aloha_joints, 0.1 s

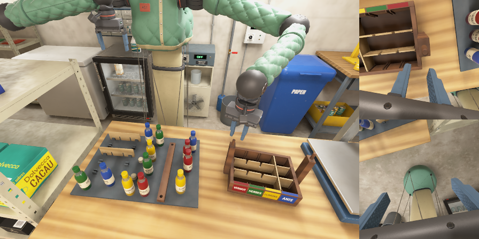R joints 79 44 -75 140 -90 101 -85, 488 -95 398, 0 0 -100, 0 -100 0, 110. L joints 62 64 -73 96 76 -82 7, 767 487 186, 1 0 -100, -42 -91 0, 30. Torso joints 919. Base. Camera 1276 360 643, -77 -14 -62, -18 98 -1
[1.078, 1.115, -1.270, 1.682, 1.334, -1.433, 0.121, 0.27, 1.376, 0.762, -1.311, 2.435, -1.575, 1.758, -1.487, 1.00, 0.919, 0.000, 0.000, 0.000]

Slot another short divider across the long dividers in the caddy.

[1.075, 1.077, -1.273, 1.745, 1.316, -1.461, 0.095, 0.27, 1.376, 0.761, -1.311, 2.435, -1.575, 1.759, -1.487, 1.00, 0.919, 0.000, 0.000, 0.000]
